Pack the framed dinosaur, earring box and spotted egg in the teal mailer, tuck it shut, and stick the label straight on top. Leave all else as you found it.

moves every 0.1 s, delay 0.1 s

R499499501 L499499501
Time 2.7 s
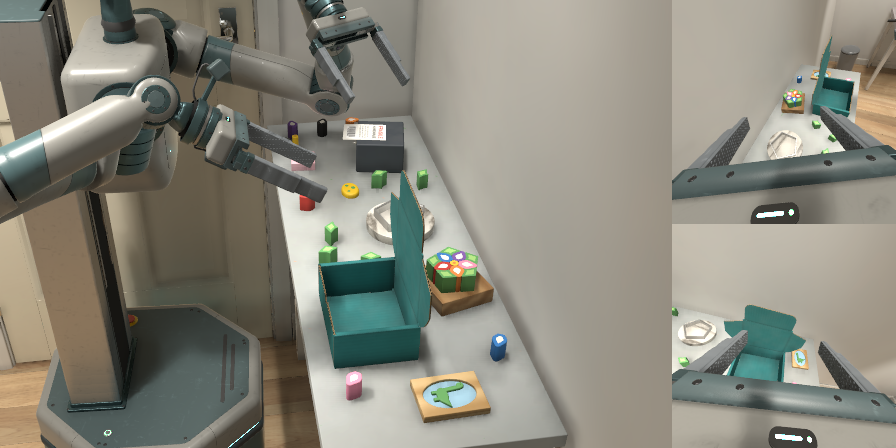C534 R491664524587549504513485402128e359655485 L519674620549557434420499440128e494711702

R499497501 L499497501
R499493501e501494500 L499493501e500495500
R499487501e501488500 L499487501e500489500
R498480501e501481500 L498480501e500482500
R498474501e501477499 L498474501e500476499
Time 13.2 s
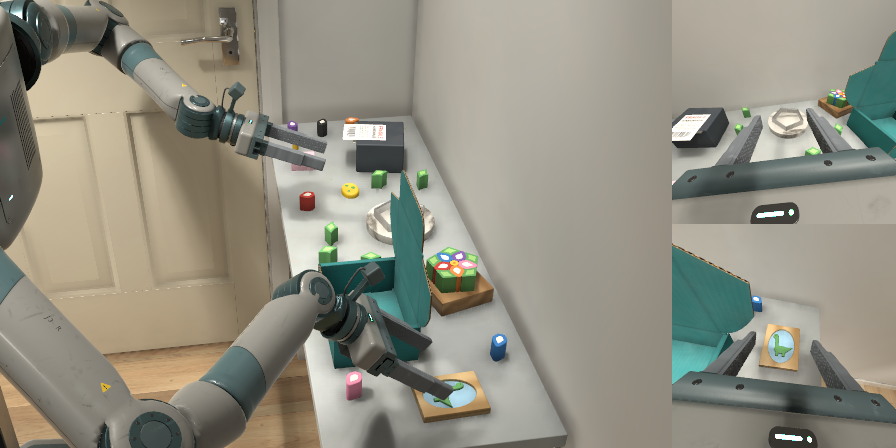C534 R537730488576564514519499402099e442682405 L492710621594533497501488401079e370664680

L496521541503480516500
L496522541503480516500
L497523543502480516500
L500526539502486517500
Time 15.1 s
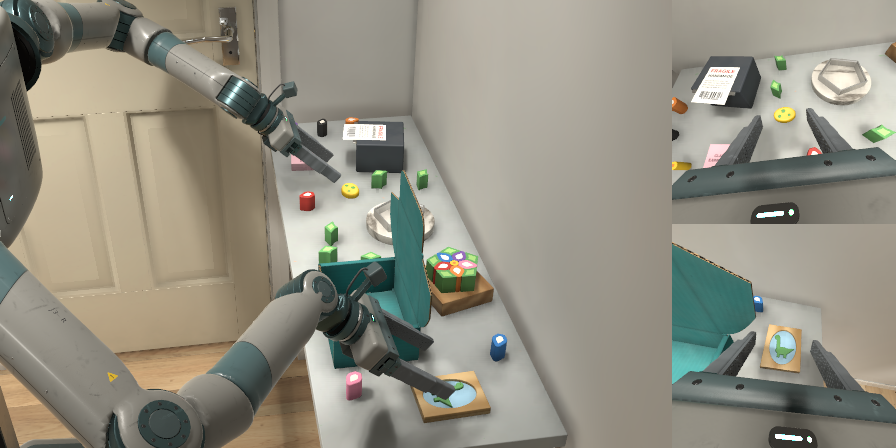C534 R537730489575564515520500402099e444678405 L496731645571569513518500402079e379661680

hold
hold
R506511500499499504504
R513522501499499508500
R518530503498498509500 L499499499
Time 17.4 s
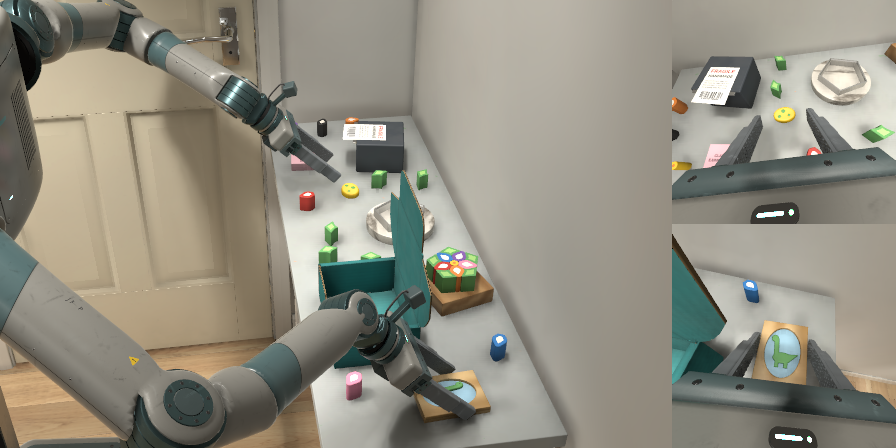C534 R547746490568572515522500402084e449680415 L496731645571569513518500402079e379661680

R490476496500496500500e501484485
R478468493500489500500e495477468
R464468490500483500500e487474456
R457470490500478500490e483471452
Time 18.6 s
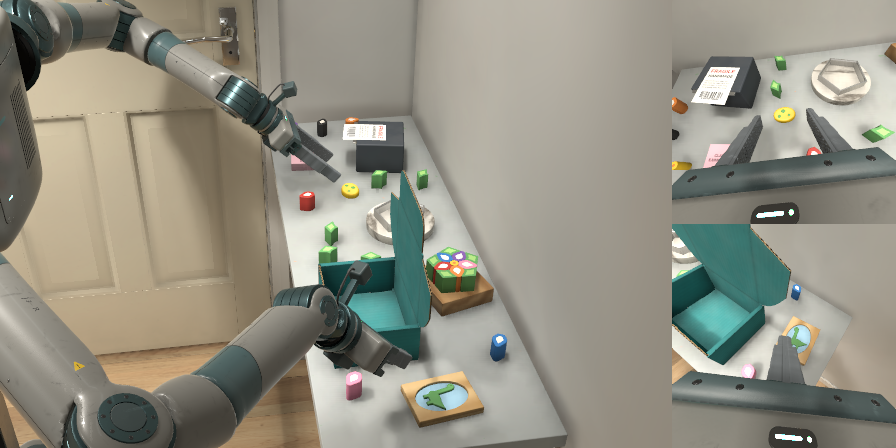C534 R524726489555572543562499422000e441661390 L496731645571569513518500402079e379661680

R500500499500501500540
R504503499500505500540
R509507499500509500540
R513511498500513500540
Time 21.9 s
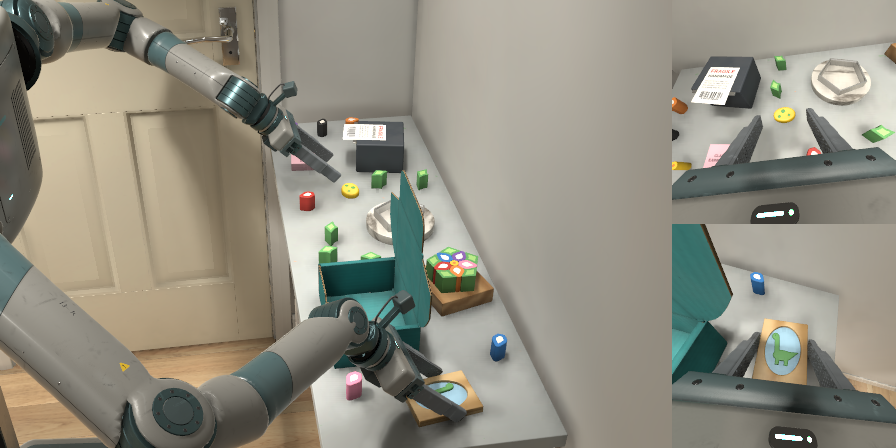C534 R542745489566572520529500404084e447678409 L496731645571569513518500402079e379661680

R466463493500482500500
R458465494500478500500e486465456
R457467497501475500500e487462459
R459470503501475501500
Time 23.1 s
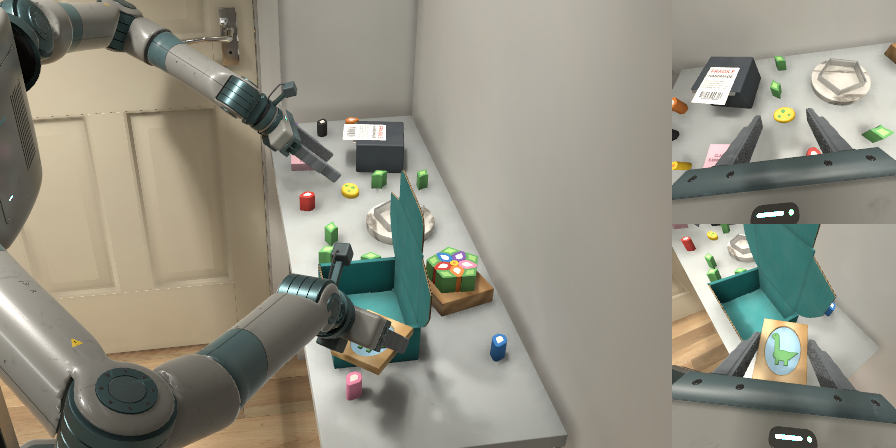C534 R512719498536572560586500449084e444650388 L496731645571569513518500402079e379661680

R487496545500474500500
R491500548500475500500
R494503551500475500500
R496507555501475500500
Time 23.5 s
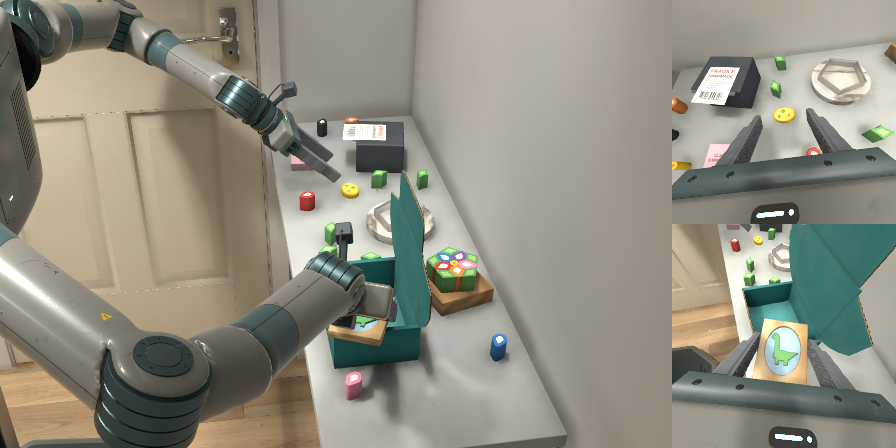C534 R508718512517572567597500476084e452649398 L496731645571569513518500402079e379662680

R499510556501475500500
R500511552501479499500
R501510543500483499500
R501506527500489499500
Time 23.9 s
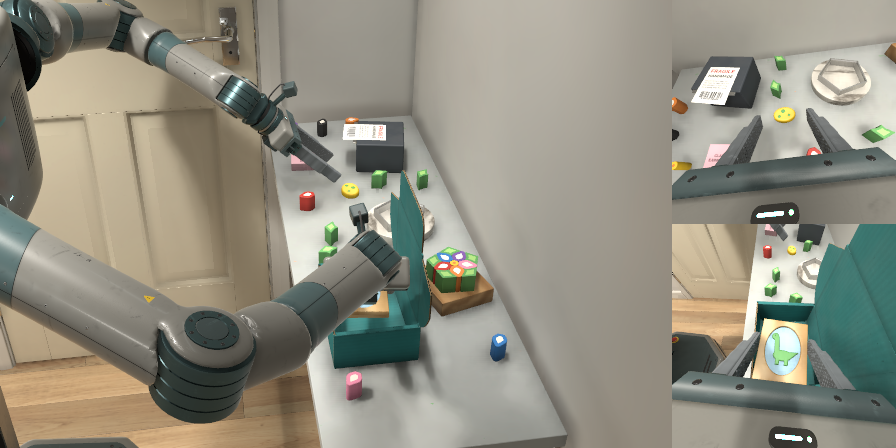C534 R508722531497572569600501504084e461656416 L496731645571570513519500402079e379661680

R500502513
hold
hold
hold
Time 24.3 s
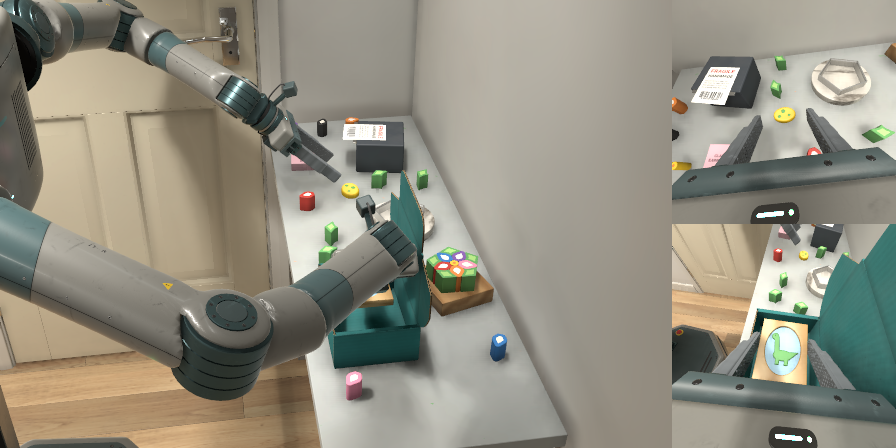C534 R509723538491572569599500513084e463659425 L496731645571569513518500402079e379661680

hold
R500510499
R501521499
R502534499
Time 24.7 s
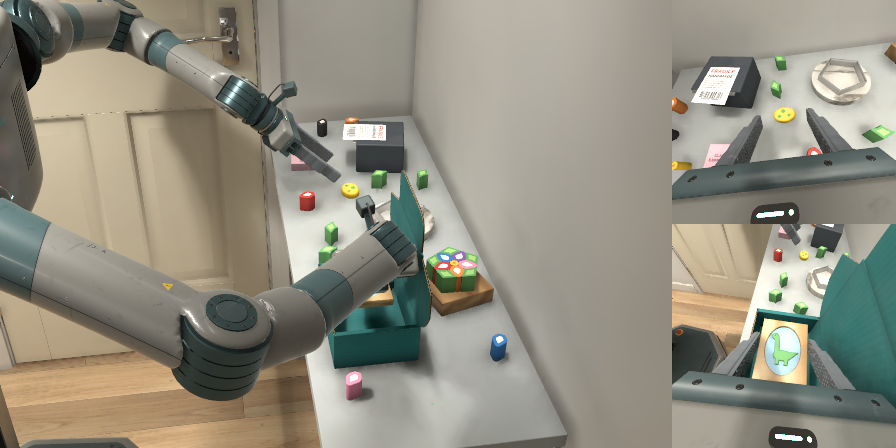C534 R509724538491572569599500514084e463659425 L496731645571569513518500402079e379661680

R503540500
R502540500
R501535500
R500527499
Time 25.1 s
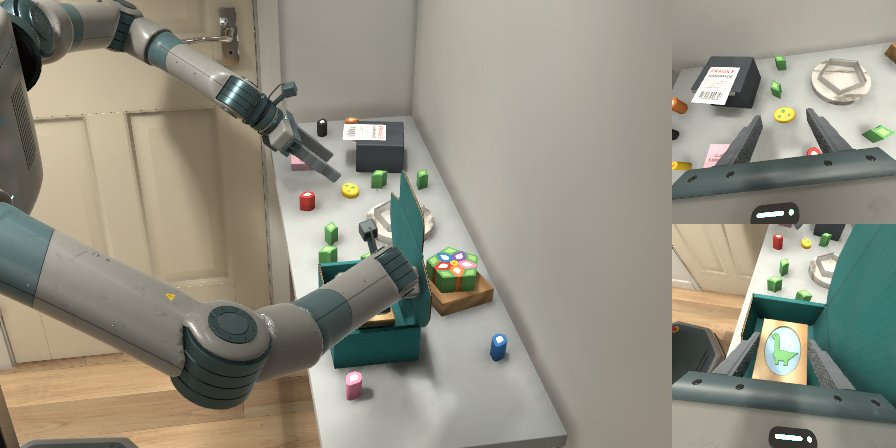C534 R510736538490572569599500514084e462667429 L496731645571569513518500402079e379661680

R500520498
R500512499
R499505499500500500510
R499501499500500500509
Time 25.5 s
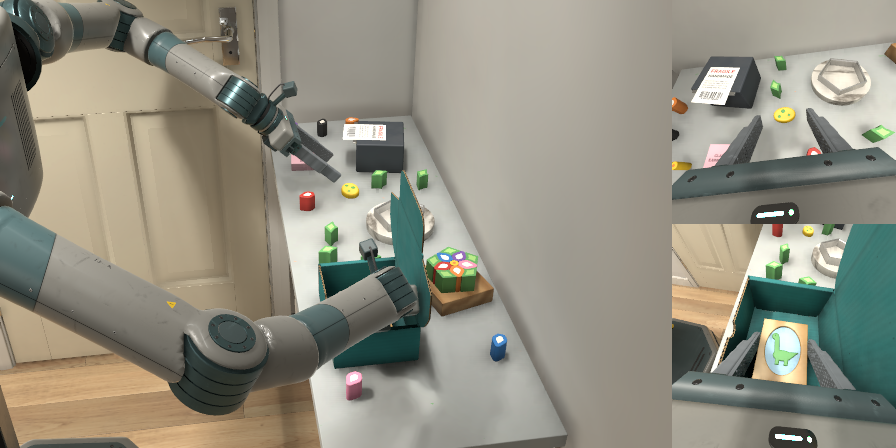C534 R510744538491572569599500514084e461672431 L496731645571569513518500402079e379661680

R499499499
hold
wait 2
R499490499 L508509501501501495500
R499480498e505487497 L516520504502502491500
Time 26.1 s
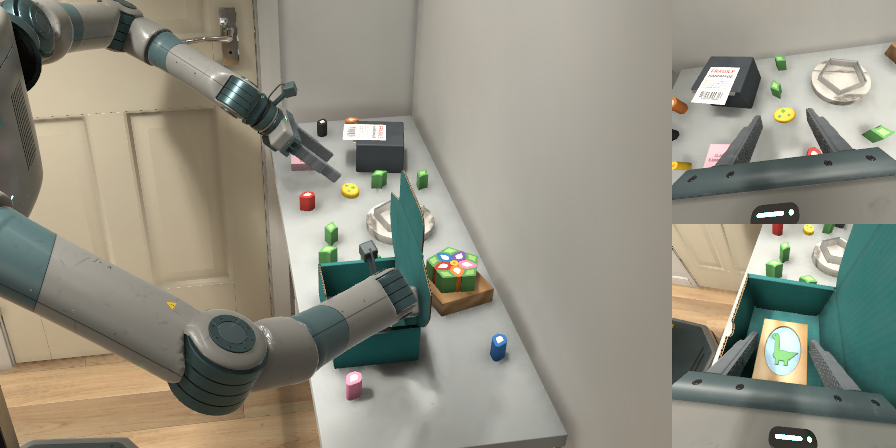C534 R510745538490572569599500514093e461672432 L496731645571569513518500402079e379661680

R500466497 L521529504502502489500
R499457497 L522530505502502489500
R496452498503500500500 L520528503
R492451500506501500500 L517523503
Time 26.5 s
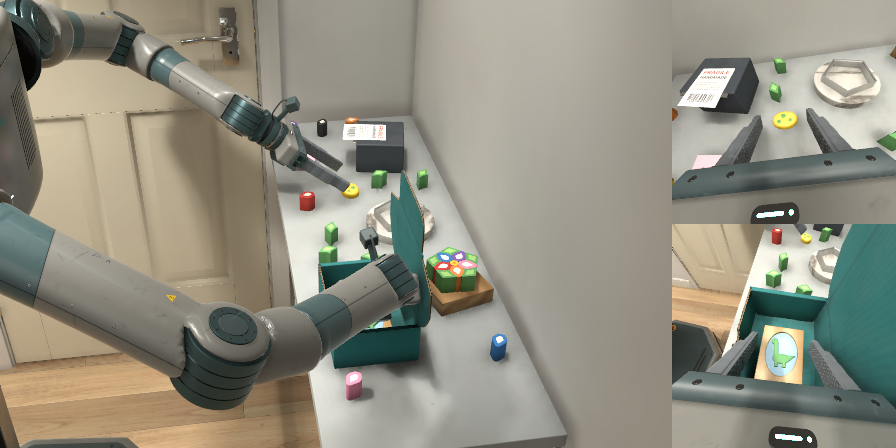C534 R510736538491572569599500513093e462666429 L502739647578562513516500401079e379670676

R488458502509502500500 L512514501
R488466502510503500500
R490479502
R494488501
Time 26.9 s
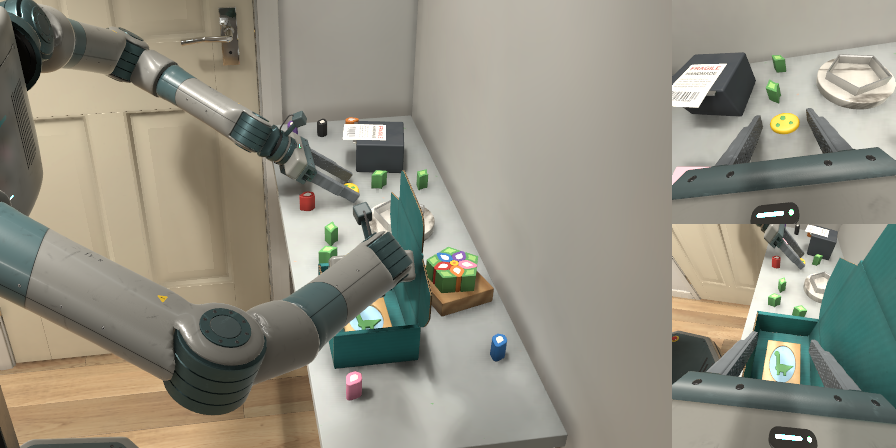C534 R508722538493567574599499511093e461662421 L507746648580559512516500401079e381676673

R497495501502500501500 L499499500
L499499500500500500460
L499499500500500500460
L499498499501500500460
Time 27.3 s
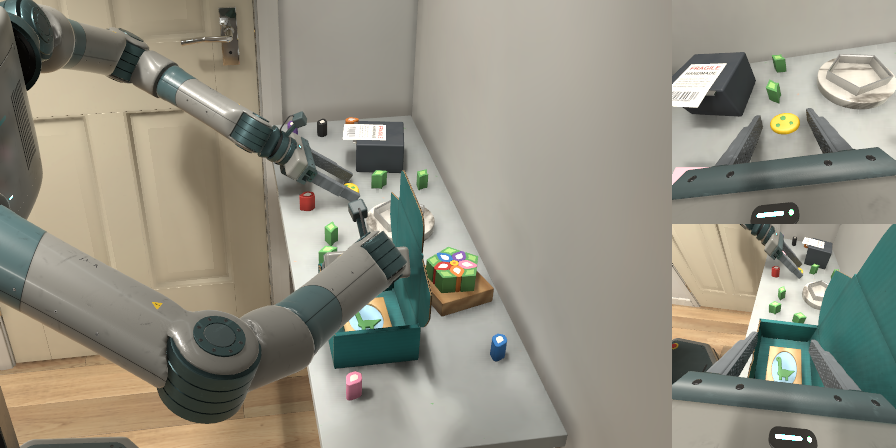C534 R506720539493564577599499510093e460662420 L507746648580559512516500401075e381676673

L499498499501500499490
L499498499500500499490
L499499499500500500490
hold
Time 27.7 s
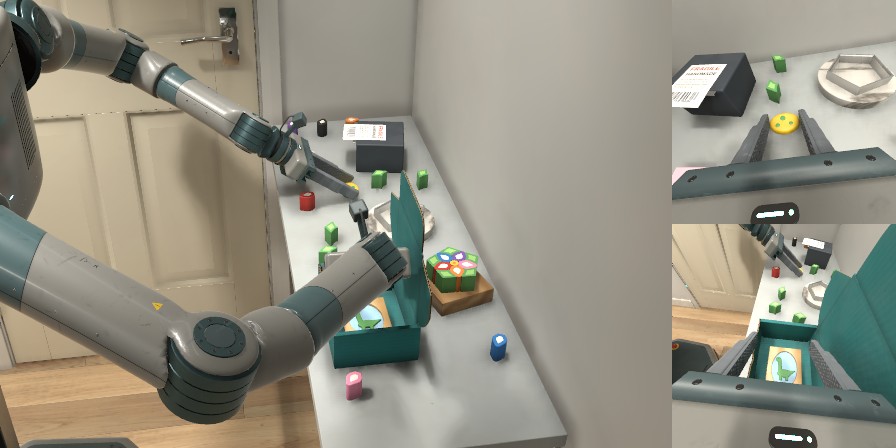C534 R506720539492564577599499510093e460662420 L507746648580559513516500401052e381677673

hold
hold
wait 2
R490492502507503500483
R481484506514505500500
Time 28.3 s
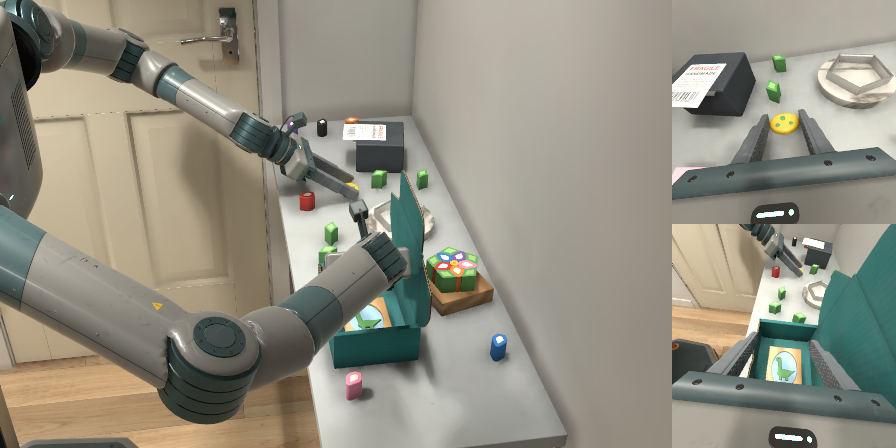C534 R506720539493564577599499510093e460662420 L507746648580559513516500401052e381676673

R474477508520507500500
R471473509523507500500 L499496498
R470472509524508500500 L499487496
R470472508524508500500 L499476491
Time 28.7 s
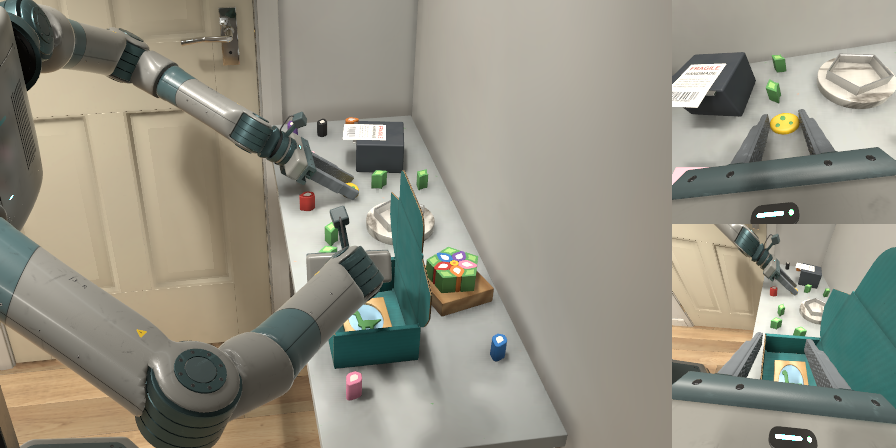C534 R500714541498549587600498504076e454669412 L507746648580559513516500401052e381676673

R471472505524509500500 L498470474
R475474501523511501500 L497470456
R485480492518516502500 L498474441
R496486484513519503500 L499477436
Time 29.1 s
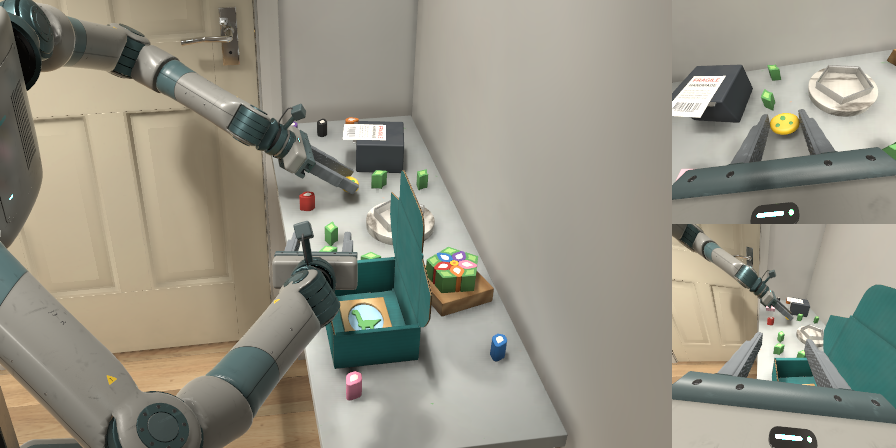C534 R490705544507525597600498493076e442682405 L507738641580559513516500401052e382675674

R506493479506519503500 L501481441
R510498479502517503500 L501484449500501500500
R513500479499515503500e526439486 L502486455
R517503475497516504500e527437492 L502487452
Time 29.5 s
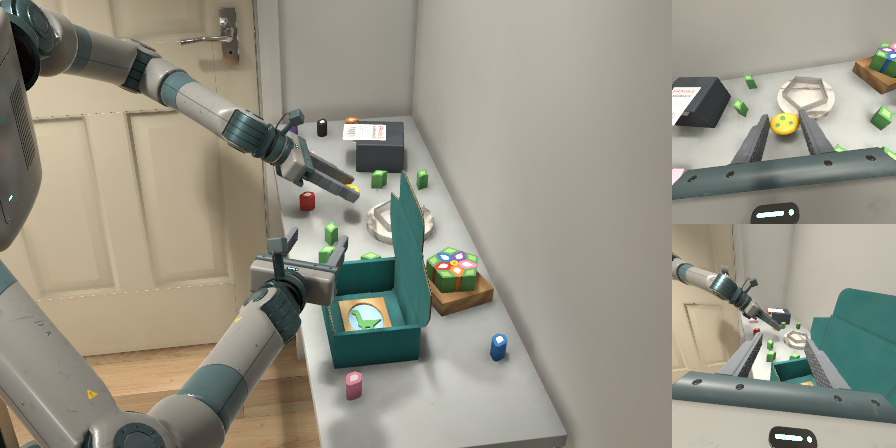C534 R491702538527516595596503472076e439677397 L507731622580559513516500401052e389682668

R522506469495519505500e524439495 L503485444
R525509463493522506500e521444499 L504484437
R526510461492524506500 L506483433
R526511461492524506500 L506485432e538532451
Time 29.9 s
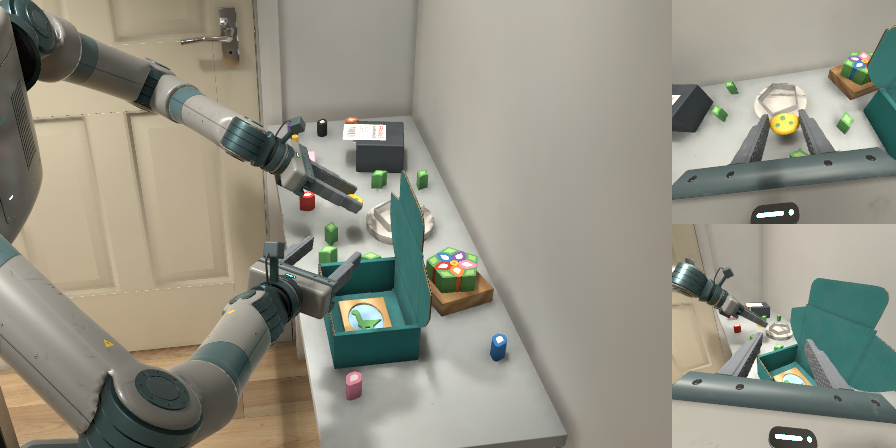C534 R497704530545521587588507453076e447657395 L508727605580559512515500401052e398689660

R526510462492524506500 L507486431
R525510462492523506500 L507487432
R524509462492523506500 L507488431
R523509462492524507500 L507490431500501499500
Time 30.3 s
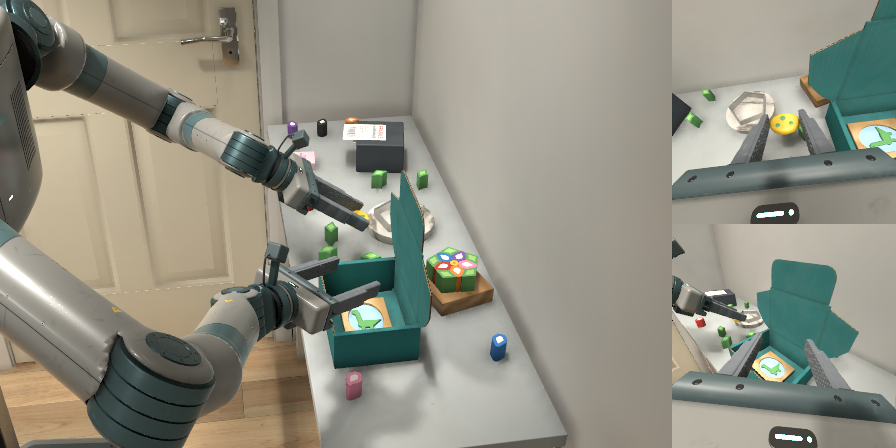C534 R506707517564531570572507431076e451646396 L511723582580559512515500401052e411699643

R523509462492524507500 L507493431
R523509462492524506500 L507496434
R523509461492524506500e512488515 L506499438
R522508462493523506500e512488516 L504503449
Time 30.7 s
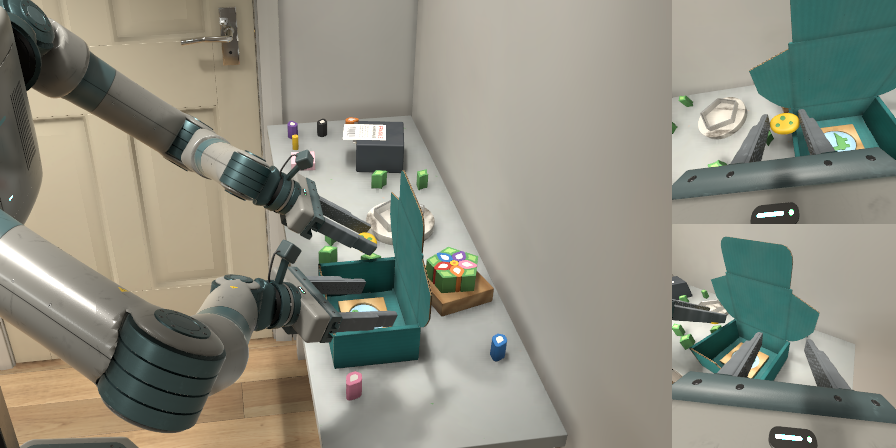C534 R514711504577542548550505414076e454641398 L513721559580559512514500401052e422705624

R520507464494521505500 L502508461
R514505474495516504500 L500508477
R507502485 L499505488
hold
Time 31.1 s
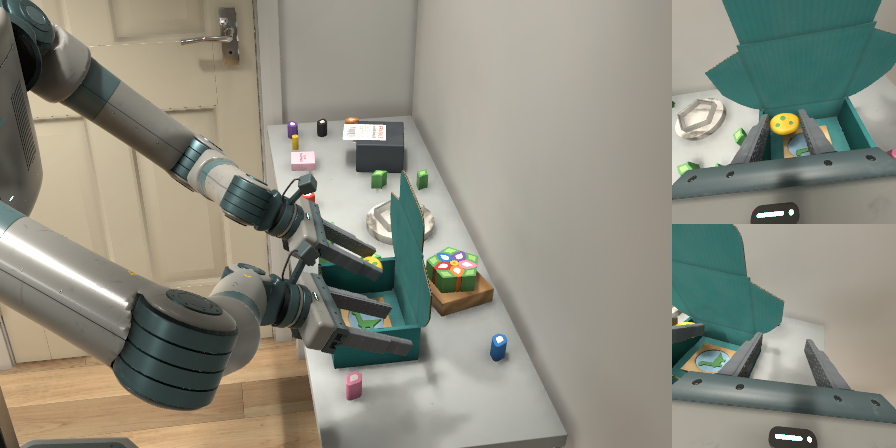C534 R521714492583549525528501404076e457638402 L515723545580559512514500401052e427708611

hold
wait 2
L499499501
R500499502 L499499502
L499499503
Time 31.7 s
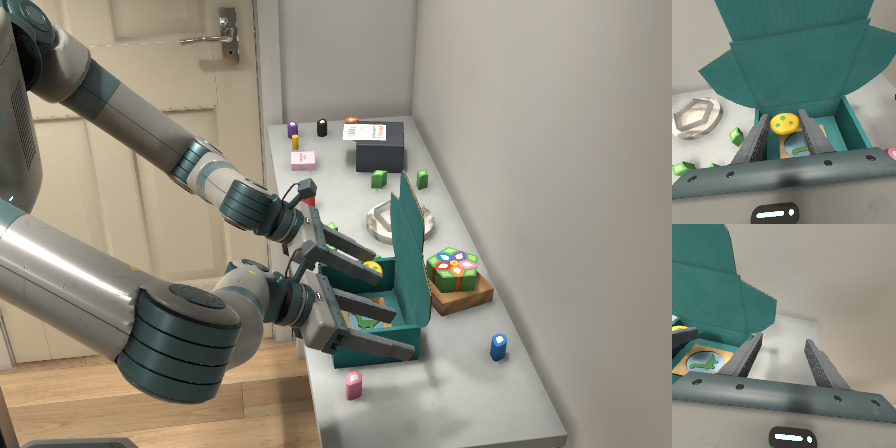C534 R522714490584550522525500403076e457637403 L515723544580559511514500401052e427708610

hold
R499499502
hold
hold
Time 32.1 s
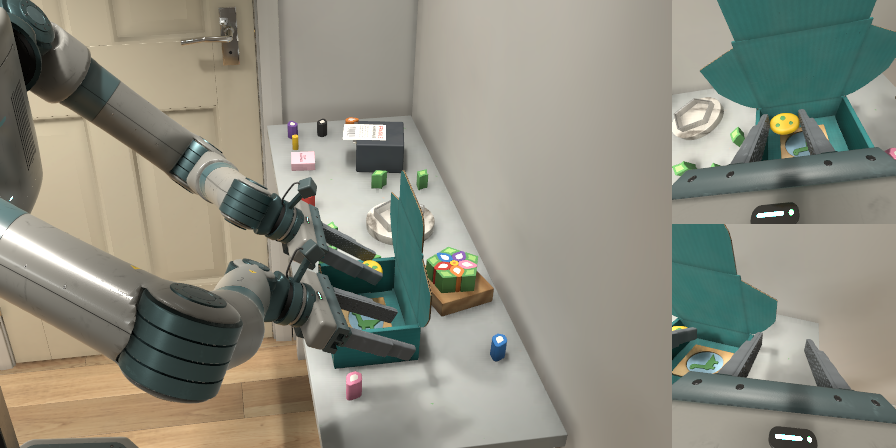C534 R522714491584550522525500403076e458637403 L515724544580559511514500401052e427708610

hold
R499498500 L502508501
L504518501
L506529501
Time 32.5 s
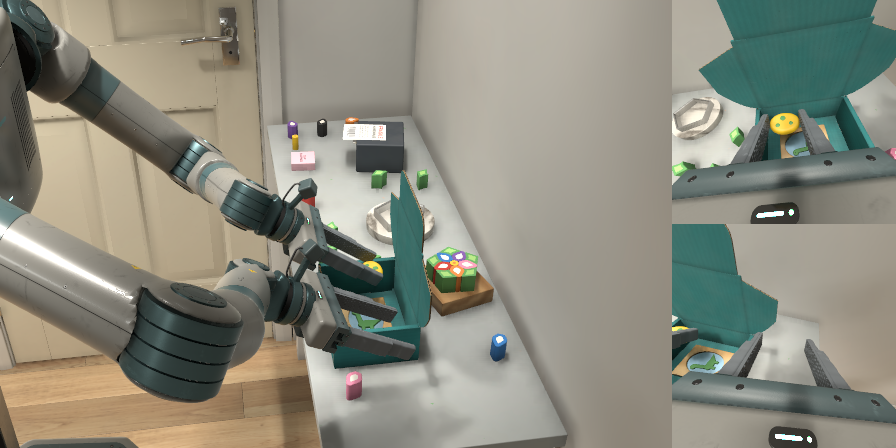C534 R522714491584550522525500403076e458637403 L515725544580559512514500401052e427708611

L506535501
L505534501
L503529501e490508498
L501522500e492507498
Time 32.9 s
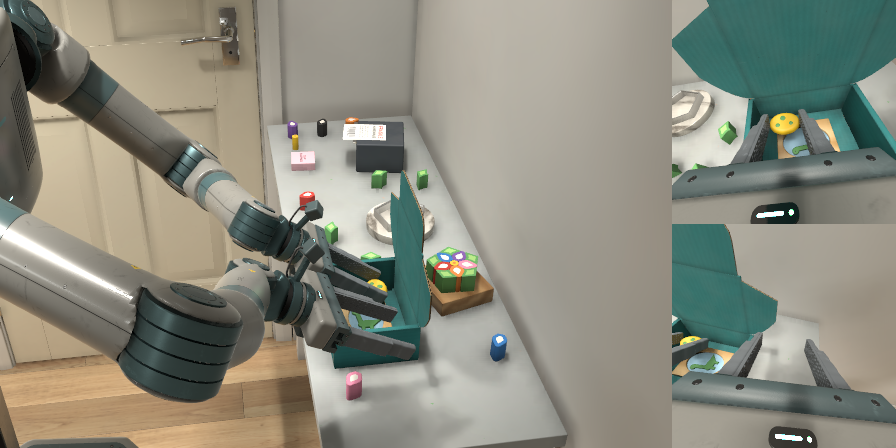C534 R522714491584550522525500403076e458637403 L517736545580558512514500401052e424710610

L499517500e493506498
L499510500
L499505501500500500510
L499501500500501500509
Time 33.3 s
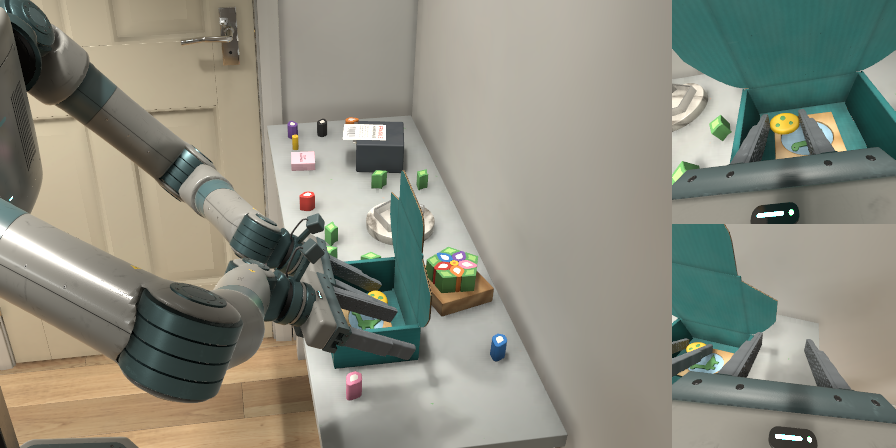C534 R522714491584550522525500403076e458637403 L517741544580558512514500401052e421712610

hold
hold
hold
hold
L498486501
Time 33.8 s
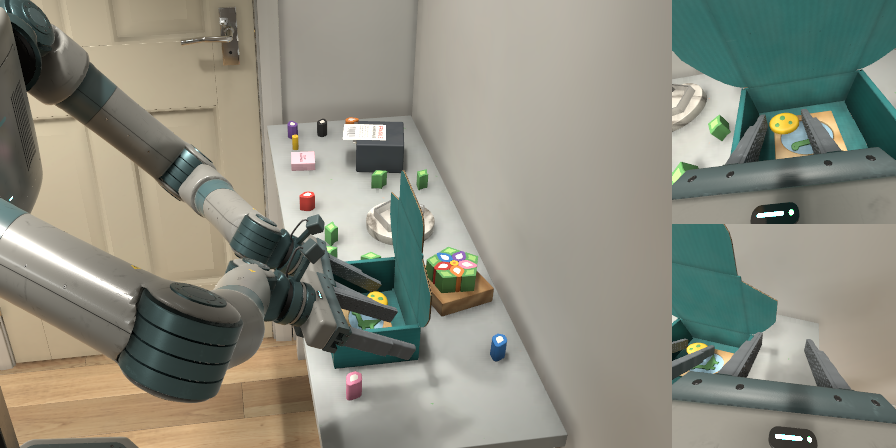C534 R522714491584550522525500403076e458637403 L517742544580559511513500401061e421712610

L497472500
L497454500
L496446502500499500520
L492448514
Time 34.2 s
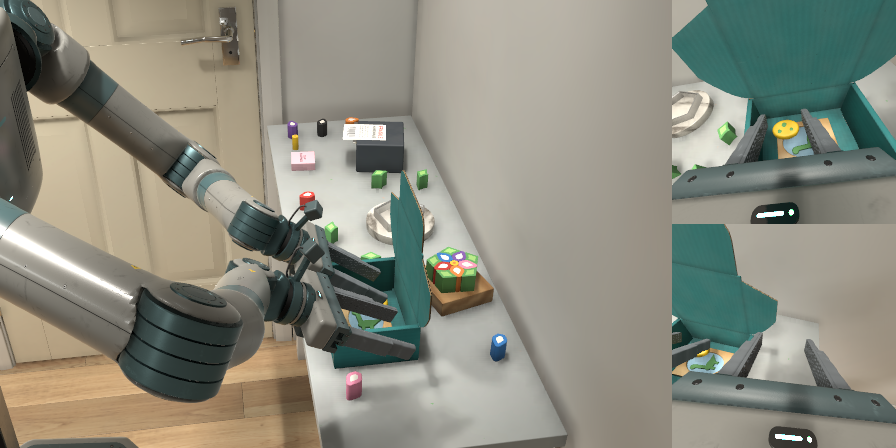C534 R522714491584550522525500403076e458637403 L517732544580558511513500401061e423711611

L487458529500500501500
L482473546500501501500
L479485558
L478494565500501500500e467488561
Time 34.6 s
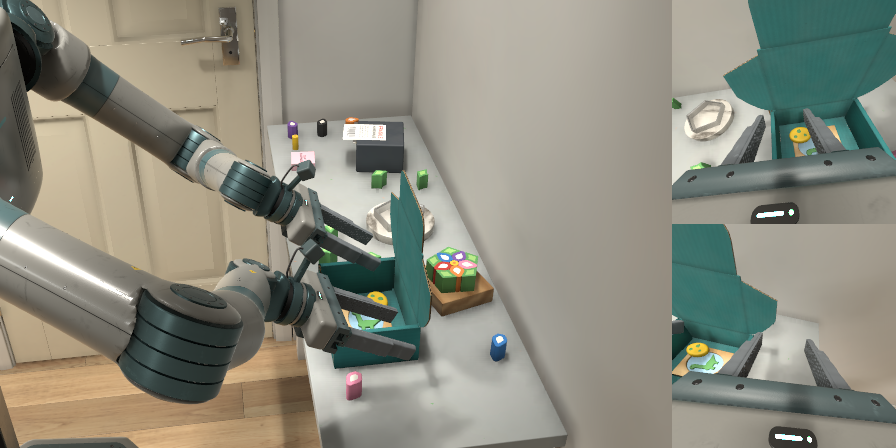C534 R522714491584550522525500403076e458637403 L513720554580559510513500401081e425706618

L477498567500501500500e461485563
L477501567500501500500e458481563
L477503566500501501500e456476563
L477504566500501501500e454471561
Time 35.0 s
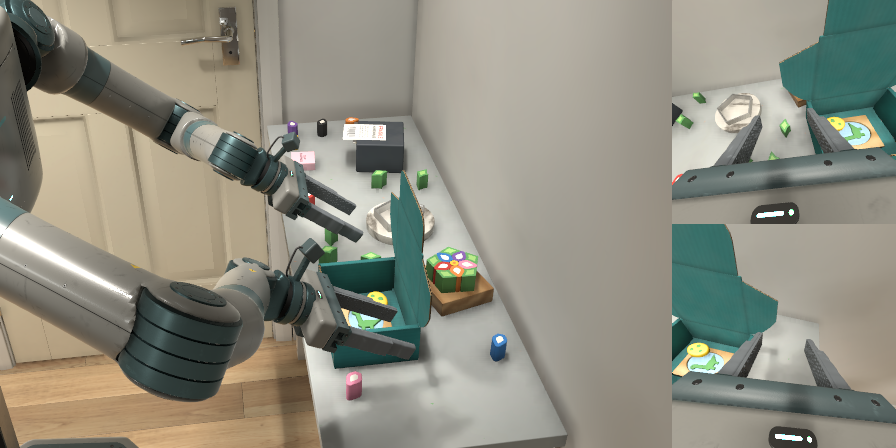C534 R522714491584550522525500403076e458637403 L506719576580559509512500401081e413701639

L477504566e452466559
L477506566500502500500e450461556
L477507566
L477507566
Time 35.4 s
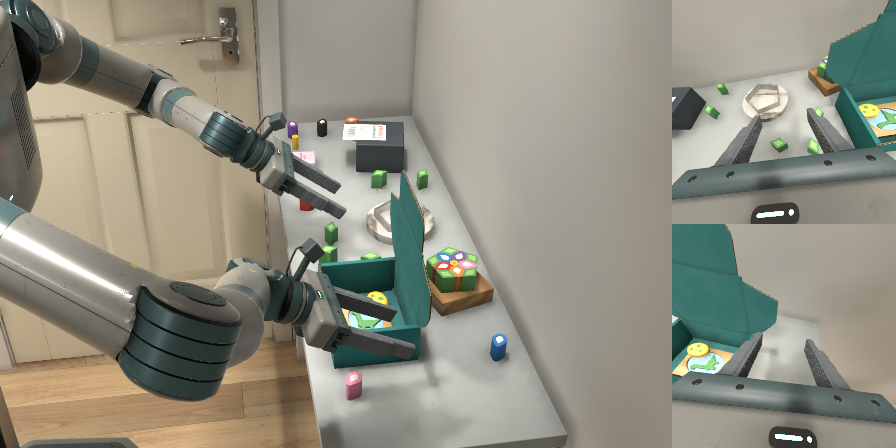C534 R522714491584550522525500403076e458637403 L498721598580560508510500401081e398691659

L477507566500501501500
L477508566
L477508566500501501500
L477508565
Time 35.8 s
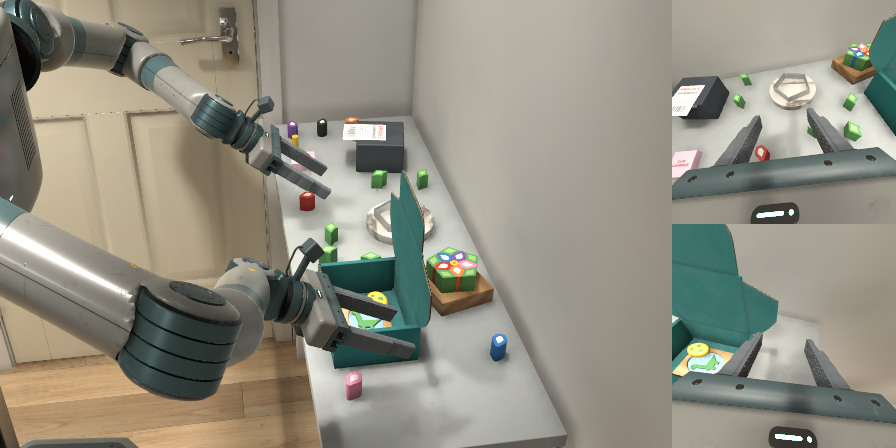C534 R522714491584550522525500403076e458637403 L491724620579560507509499400081e381674674

L477508565500502501500
L476508565
L476507566
L476506566501501500500
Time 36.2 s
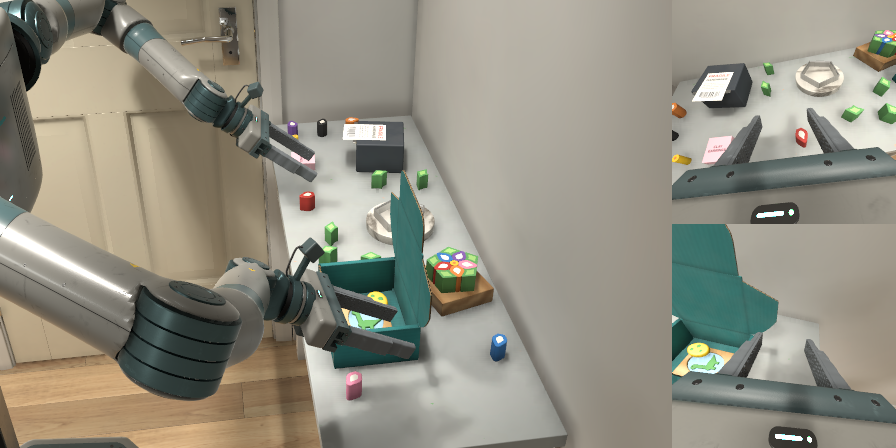C534 R522714491584550522525500403076e458637403 L484727642579561505507499400081e369653683

L477506565501501500500
L476506565501501501500
L476505563500501501500
L478503555500501501500
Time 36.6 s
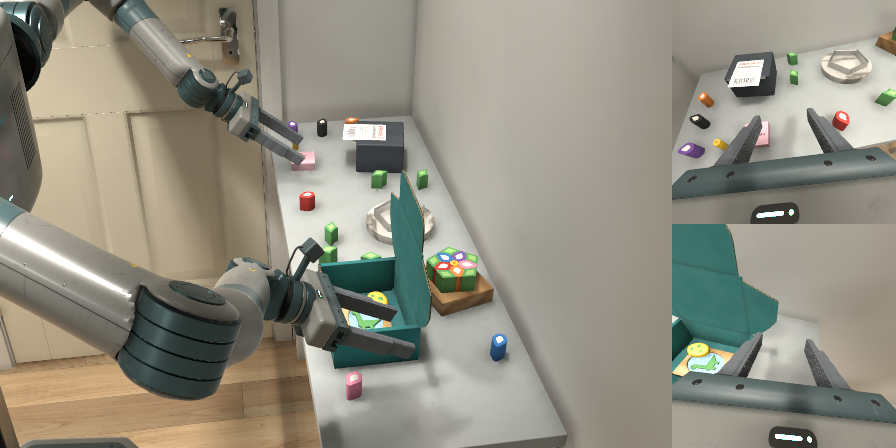C534 R522714491584550522525500403076e458637403 L477730664579561505506500400081e365634686

L482502545500501501500
L488501528
L493500514
hold
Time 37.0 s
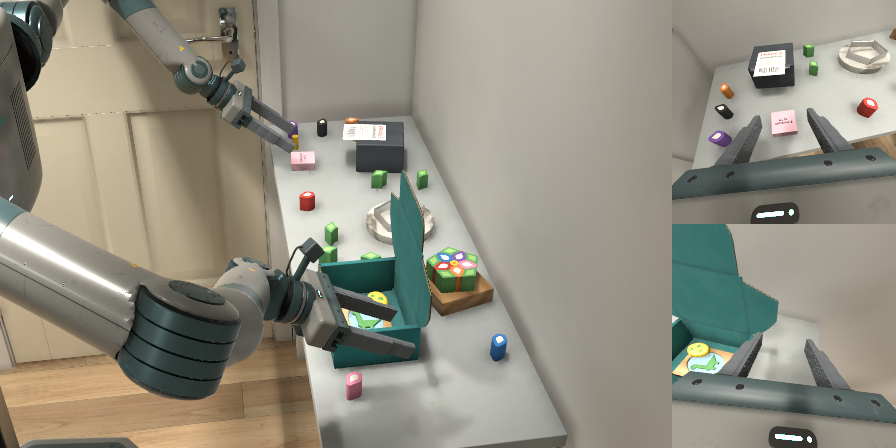C534 R522714491584550522525500403076e458637403 L472731678579561503505500400081e364625686

hold
hold
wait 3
L499498498
hold
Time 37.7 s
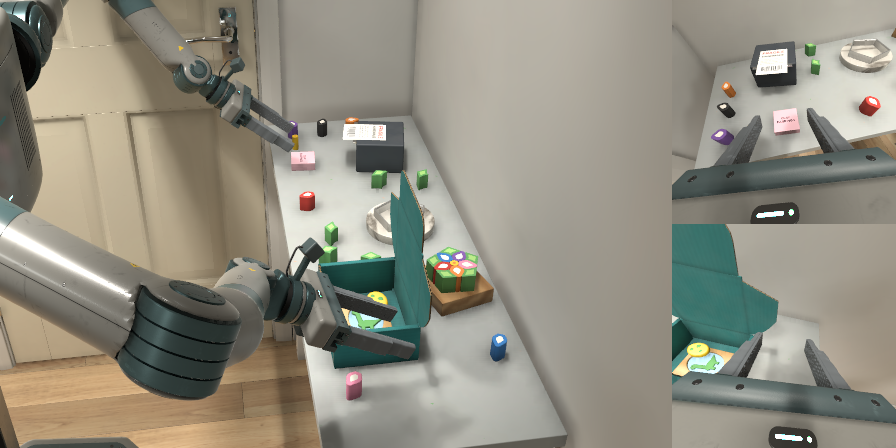C534 R522714491584550522525500403076e458637403 L472731678579562504505500400081e364625686

hold
hold
L506509499
L514520500
L520529500
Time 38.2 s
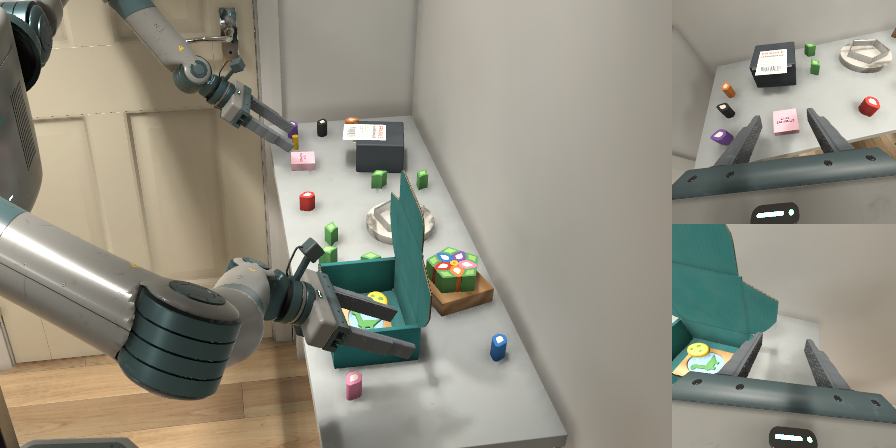C534 R522714491584550522525500403076e458637403 L472731678579562504505500400081e364625686

L522530501
L520528501
L517523500
L511515499
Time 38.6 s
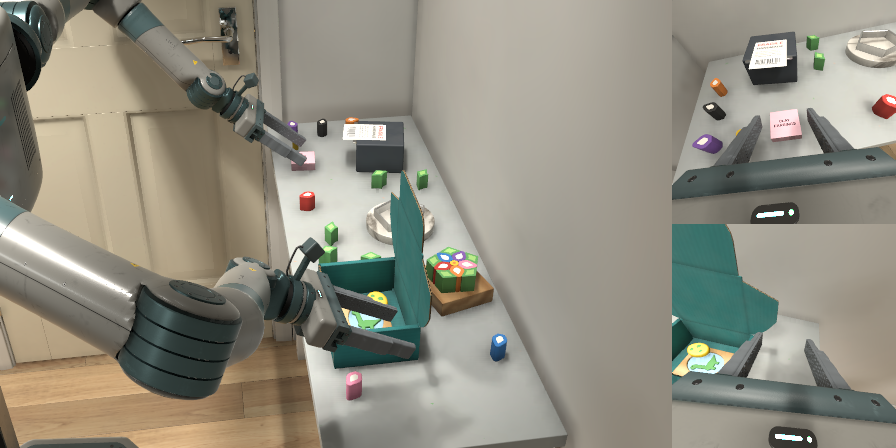C534 R522714491584550522525500403076e458637403 L479741679579562503505500400081e365641686

L505507499
hold
hold
hold
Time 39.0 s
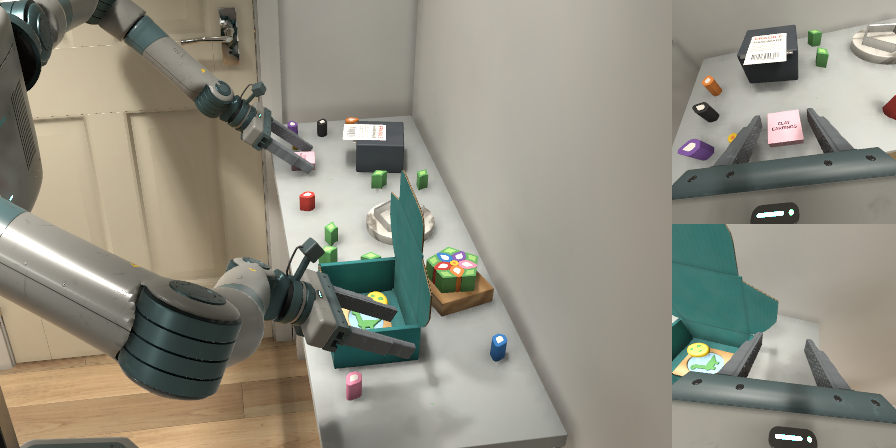C534 R522714491584550522525500403076e458637403 L483745679579562504505500400081e366647685

L498498499500500500460
L499498499500500500460
L499498499500500500460
L499499500500500500490
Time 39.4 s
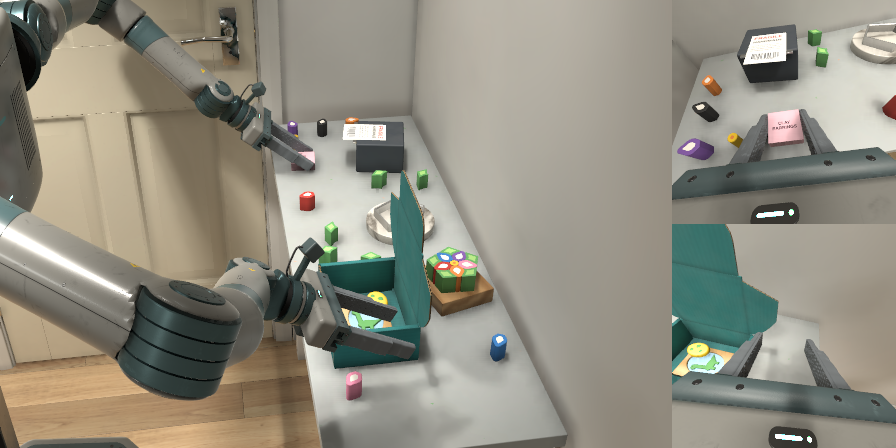C534 R522714491584550522525500403076e458637403 L483745678579562504505500400054e366647685

L498499500500500500490
L498499500500500500490
hold
hold
L499498499
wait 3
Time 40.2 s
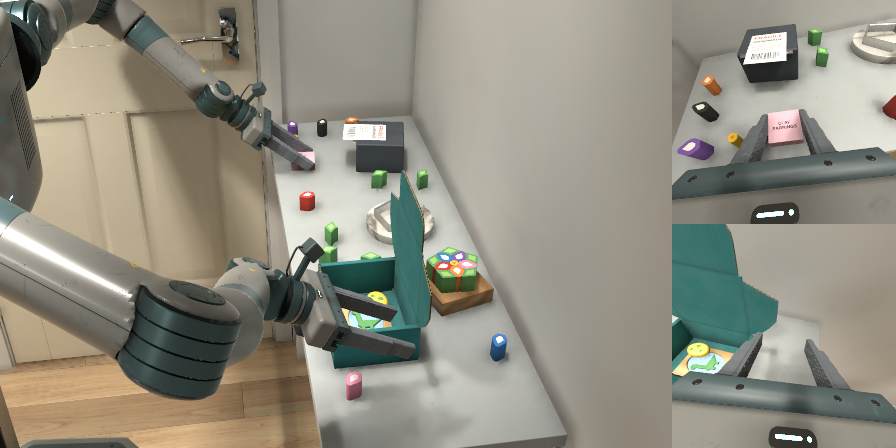C534 R522714491584550522525500403076e458637403 L483745679578562504505500400054e366647685

L500488495
L501478487
L505473470
L509475453501499500500
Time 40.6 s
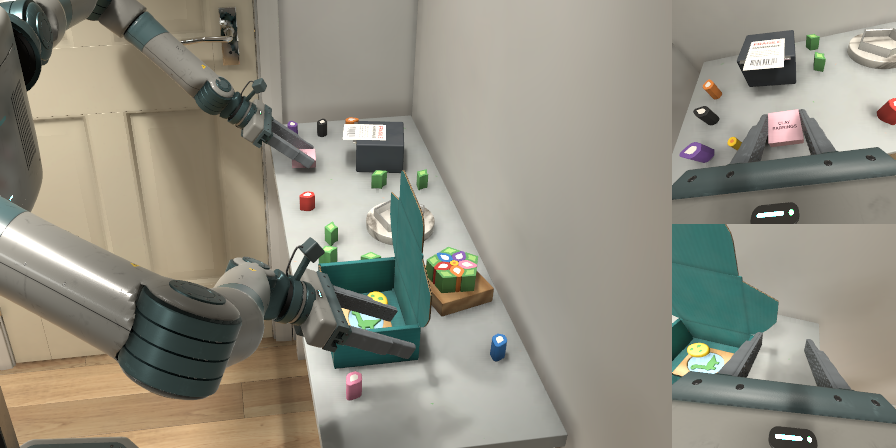C534 R522714491584550522525500403076e458637403 L483742676579562504505500400054e366645685

L512478440
L514481435500499500500
L514482434
L514482433
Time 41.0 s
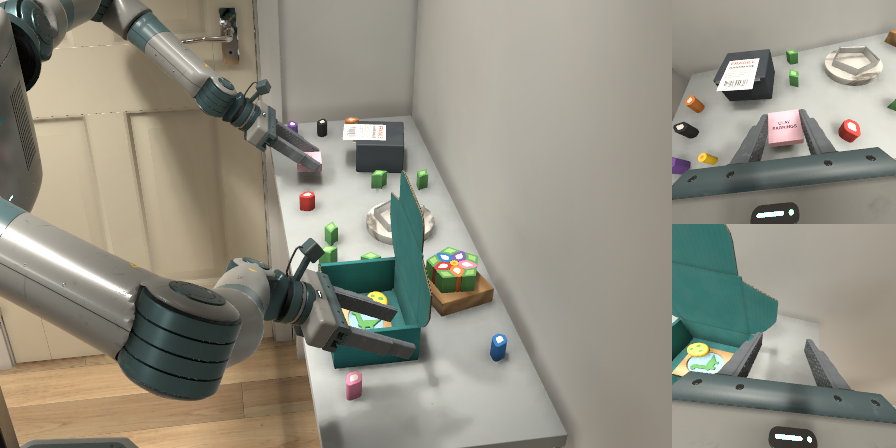C534 R522714491584550522525500403076e458637403 L487735658578562505506500400054e369646685

L514482433500499499500
L515483432
L515483432500499499500
L515484432500499500500
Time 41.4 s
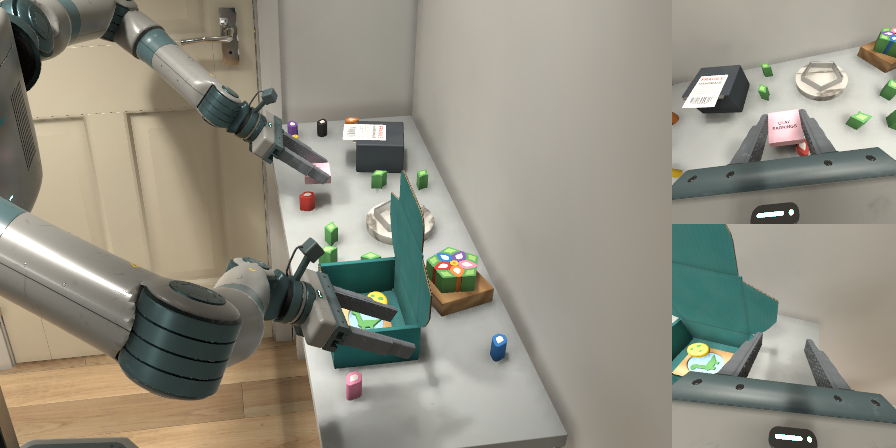C534 R522714491584550522525500403076e458637403 L492729636579561506507500400054e376656682

L514485433500499500500
L514487432500499500500
L514488432500499500500
L514488431500499500500
